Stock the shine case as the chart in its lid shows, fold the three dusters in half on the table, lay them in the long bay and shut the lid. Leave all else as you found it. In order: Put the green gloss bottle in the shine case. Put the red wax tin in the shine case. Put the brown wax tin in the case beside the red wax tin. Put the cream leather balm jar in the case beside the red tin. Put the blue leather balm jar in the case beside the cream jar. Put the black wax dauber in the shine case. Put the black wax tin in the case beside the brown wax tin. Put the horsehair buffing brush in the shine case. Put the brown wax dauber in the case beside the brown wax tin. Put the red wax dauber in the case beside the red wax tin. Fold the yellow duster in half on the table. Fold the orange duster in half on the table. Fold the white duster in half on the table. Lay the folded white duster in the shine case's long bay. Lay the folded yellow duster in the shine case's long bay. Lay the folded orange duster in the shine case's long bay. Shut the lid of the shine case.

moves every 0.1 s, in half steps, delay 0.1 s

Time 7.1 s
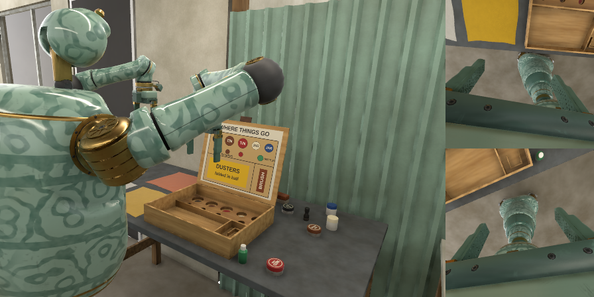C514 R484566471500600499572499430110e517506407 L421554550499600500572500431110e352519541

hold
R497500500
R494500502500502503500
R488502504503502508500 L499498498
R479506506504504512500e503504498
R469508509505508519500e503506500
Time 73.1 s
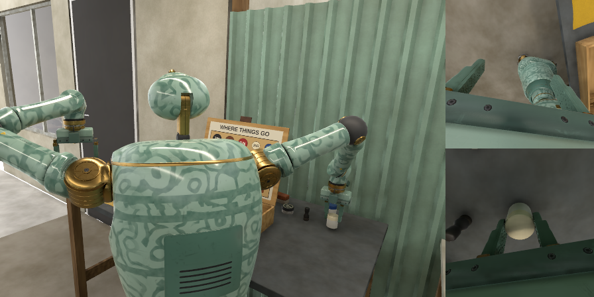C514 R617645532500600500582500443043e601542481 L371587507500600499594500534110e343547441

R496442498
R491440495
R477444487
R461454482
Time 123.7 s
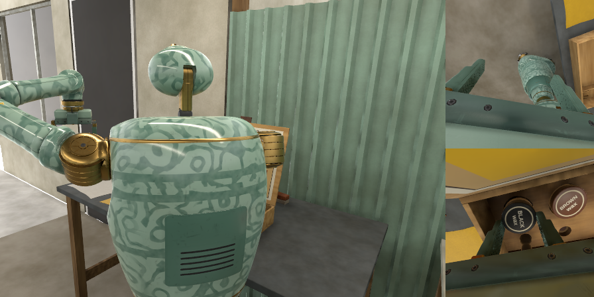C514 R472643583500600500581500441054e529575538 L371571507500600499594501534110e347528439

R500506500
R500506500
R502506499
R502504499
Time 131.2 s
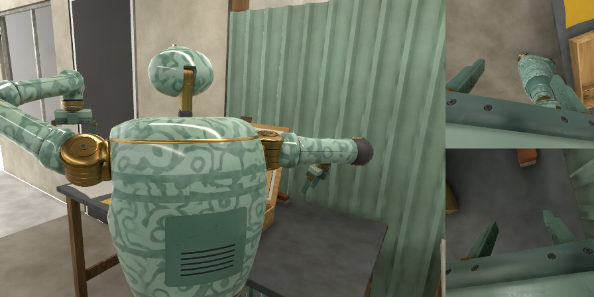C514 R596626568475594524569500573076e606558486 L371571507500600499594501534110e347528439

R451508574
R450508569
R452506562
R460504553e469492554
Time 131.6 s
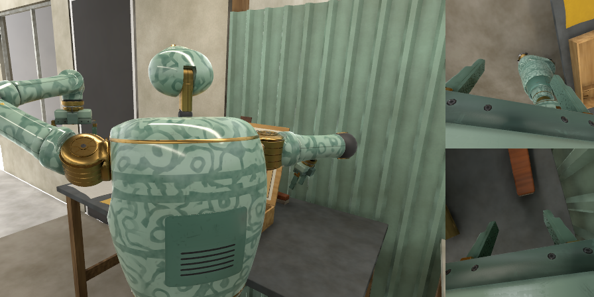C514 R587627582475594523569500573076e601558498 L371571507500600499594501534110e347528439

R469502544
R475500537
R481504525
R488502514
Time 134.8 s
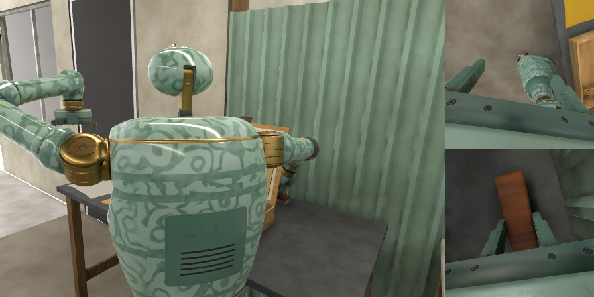C514 R572649602475594523569500572042e580568523 L371571507500600499594501534110e347528439

hold
hold
R500498500500500500492
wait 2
R503486498
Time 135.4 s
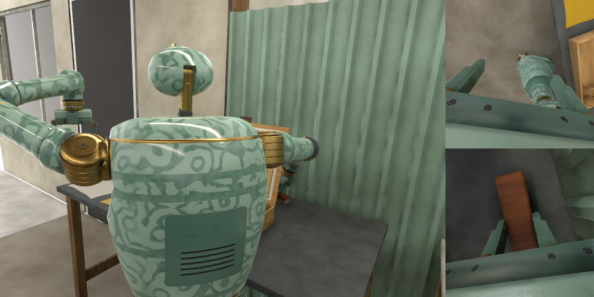C514 R572649602475594523569500572042e580568523 L371571507500600499594501534110e347528439

R505474496
R507460492500502500500
R509452488e525466483
R517452479500502500500
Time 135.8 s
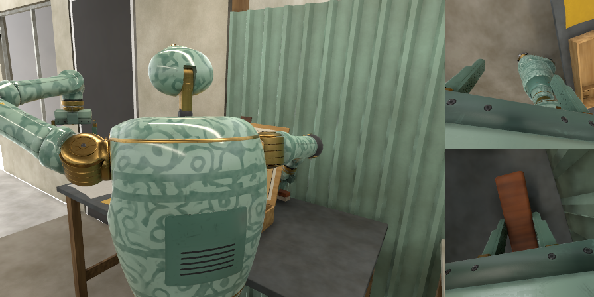C514 R573642601476594524570500572042e584563520 L371571507500600499594501534110e347528439

R528456471500504500500
R544466456500508500500
R556474442500510500500
R561480435501512502500
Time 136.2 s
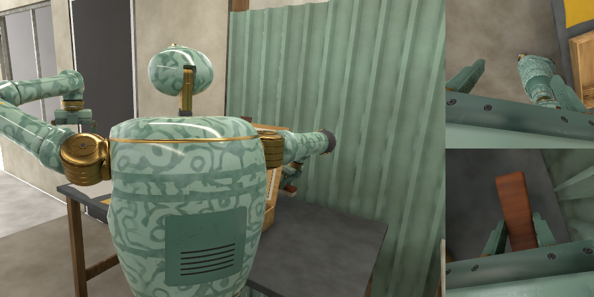C514 R580635594477594525573499569042e591559513 L371571507500600499594501534110e347528439

R561482435500510503500
R561482435498510501500
R561482435499510498500
R559482436500512500500
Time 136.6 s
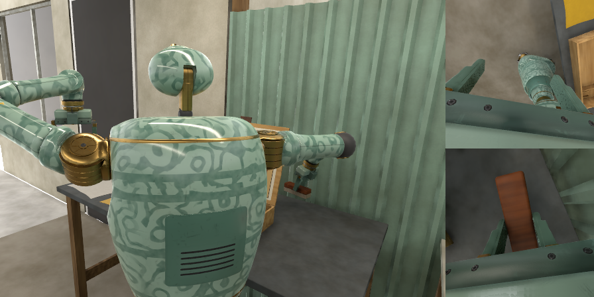C514 R594631580479594527578499562042e602558498 L371571507500600499594501534110e347528439

R554484438498512501500
R542484443498516501500e518506435
R527488446500522500500e517508434
R512490453500528500500e514506439
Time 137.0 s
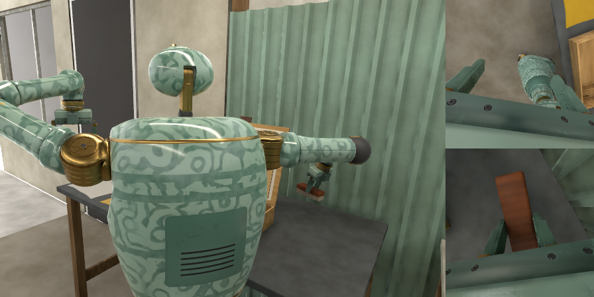C514 R604628567482594529585500553042e607558483 L371571507500600499594501534110e347528439

R500492454500532500500
R493492458500532500500
R488492459500534500500
R487492460500534500500
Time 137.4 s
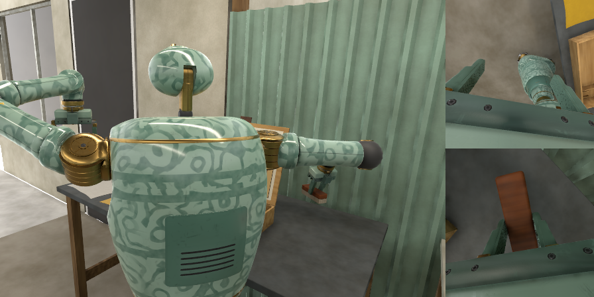C514 R604626558490594533595499532042e610559470 L371571507500600499594501534110e347528439

R487494460500534503500
R487494460500534503500e501494462
R487494460500534500500e499496463
R487494460500534500500e499492466
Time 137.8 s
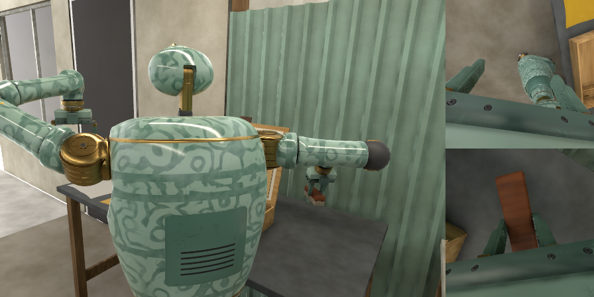C514 R601625549498594534600500507042e610557461 L371570507500600499594501534110e347527439

R487494460500534500500e498488468
R487494460500534500500e497492470
R487494457498534501500e497490470
R487494457500534503500
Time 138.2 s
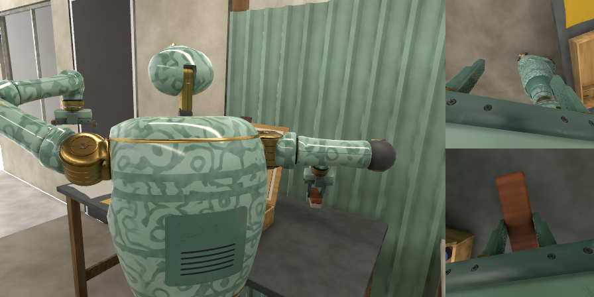C514 R598624541507594534598499481042e610555454 L371571506500600499594501534110e347527439

R487494460501534502500
R488496461500532500500
R489494463500530500500
R491496469500526500500
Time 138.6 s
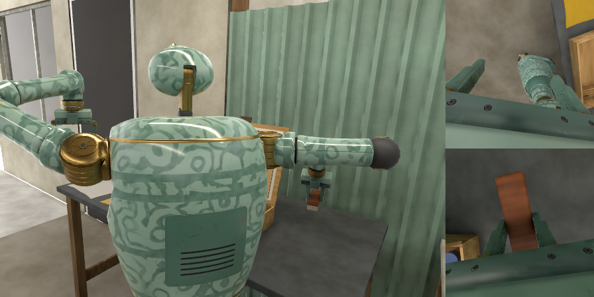C514 R596623532515594531591500457042e609552448 L371571507500600499594501534110e347528439

R492496473498520501500e497498490
R494496479498516501500
R495498484500512500500
R497500492500506500500
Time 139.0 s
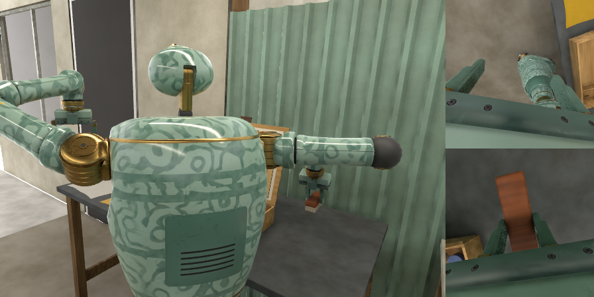C514 R594622526519594528583500444042e608550445 L371571507500600499594501534110e347528439

R498500497500502500500
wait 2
R500498500
hold
R500498503 B500501499
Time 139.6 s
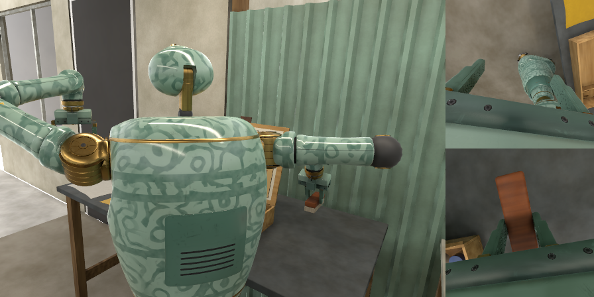C514 R594622526520594528582500443042e608550445 L371571507500600499594501534110e347528439

R498498504 B500501497
R498498504500498500500 B500501496
R499500506 B501502496
R497500510500498500500 B501502495
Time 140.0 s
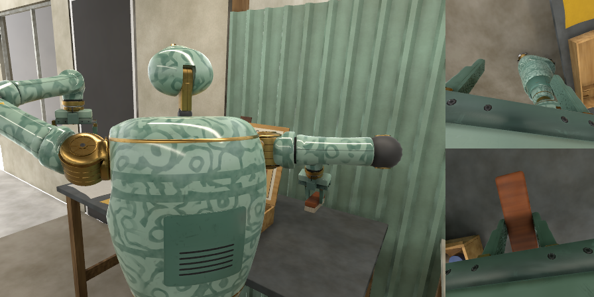C514 R594622526520594528582500443042e608550445 L371571507500600499594501533110e346528440

R496498511500498500500 B501502494
R496498511500496500500 B501503493
R496498511 B501504492
R495498514502496499500 B501504491
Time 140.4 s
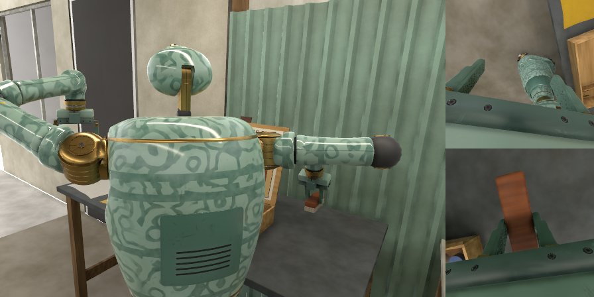C514 R594622526519594528582500443042e608550446 L372571510500600499595501531110e346528442

R495498516 B501504490
R493498518500496500500 B501504489
R493498518500496500500 B501504488
R493500521500494500500e505508516 B501505488
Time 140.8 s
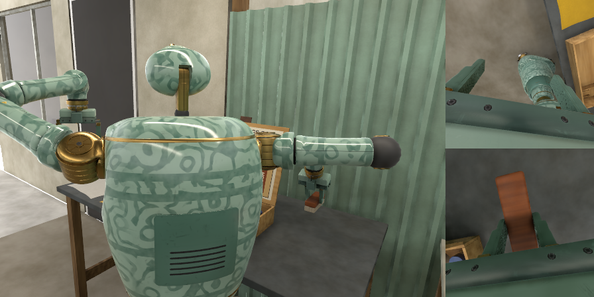C514 R594622526520594528582499443042e607551445 L372571513500600499596501528110e344528446

R492500522500494500500e505512519 B501506487
R492498522500494500500 B502506486
R491498525500494500500 B502506485
R492498526500494500500 B502506484
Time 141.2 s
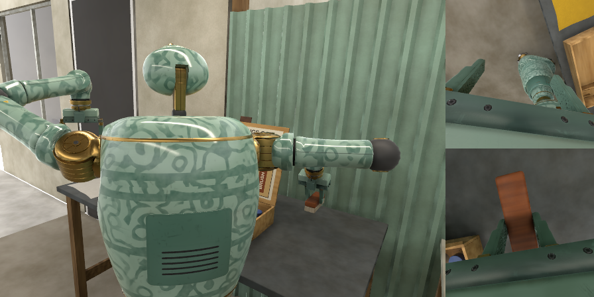C514 R594622526520594528582499443042e606552445 L373571517500600499597501524110e342527453

R491498525500494500500 B502506483
R490498526501494502500 B502507483
R490498530503492500500 B502507482
R489498531502492499500 B502508481
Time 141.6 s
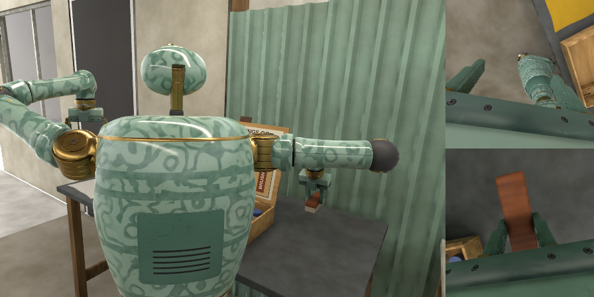C514 R594622526519594528582500443042e605553444 L375571522499600499598501520110e341527458

R489498531500492500500 B502508481
R489498531500492500500 B502508481
R487498533500492500500 B502508479
R488498534500492500500 B502508478
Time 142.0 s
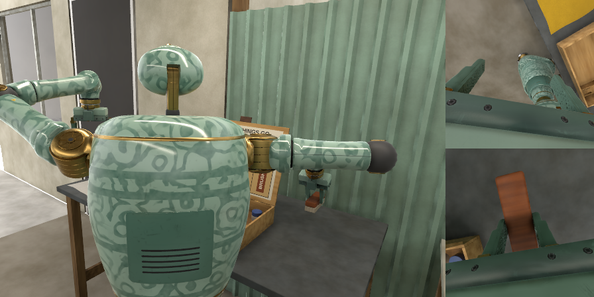C514 R594622526520594528582500443042e604553443 L377571528499600499599501514110e340527466

R488498534500492500500 B502509479
R487498535502492499500 B503509478
R485498537502490499500 B503509477
R488500537500490500500 B503509477
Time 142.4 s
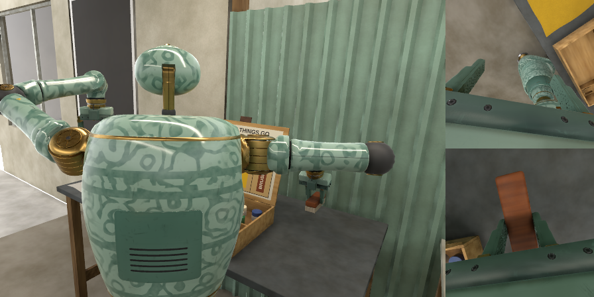C514 R594622526520594528582500443042e601554442 L381571535499600499600501506110e339527477

R488500537500490500500 B502510477
R487498538500492500500 B502510476
R484496538500492500500 B503510476
R485498539503490500500 B503510476
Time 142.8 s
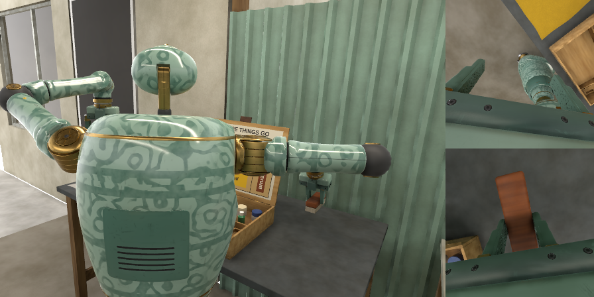C514 R594622526520594527582499443042e598555441 L384570541499600500600501499110e338527486

R486500541502490499500 B503510475
R488498540500490500500 B503510475
R485498539500490500500 B503510475
R483498541500490500500 B503510475
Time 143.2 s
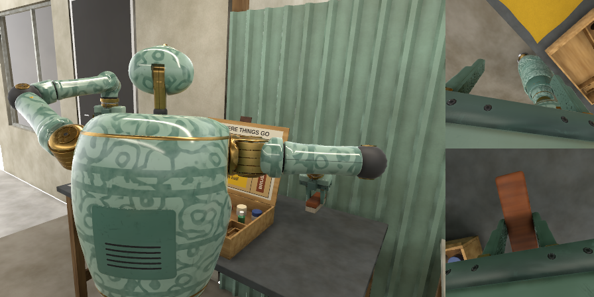C514 R594622526520594528582500443042e596556440 L388571547499600500600501493110e339527494

R486498541500490500500 B503510474
R486498541502490499500 B503510474
R486498541502490499500 B503510474
R486498541500490500500 B503510475
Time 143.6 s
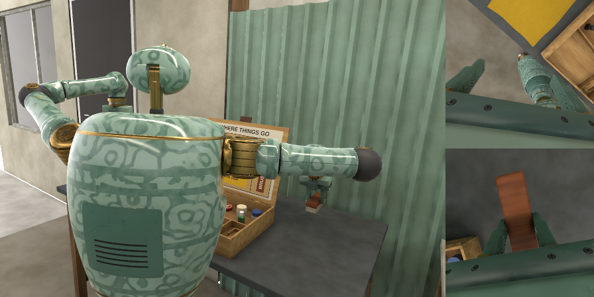C514 R595622526520594528582499442042e592558439 L394571555499600500599501484110e340527507

R486498541501490502500 B503511475
R483496541503490500500 B503511474
R483496541502490499500e498498537 B503510474
R486498541500490500500e498498540 B503510475
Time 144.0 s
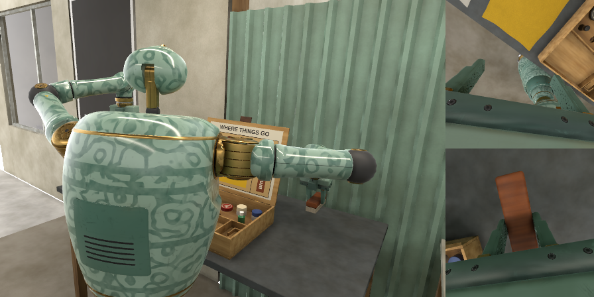C514 R595622526520594528582500442042e589559438 L399571560499600500597501477110e341527515

R488498540500490500500e498500540 B503510475
R485498539500490500500 B502510475
R487498538500490500500 B502510475
R485498537502490499500 B503510476
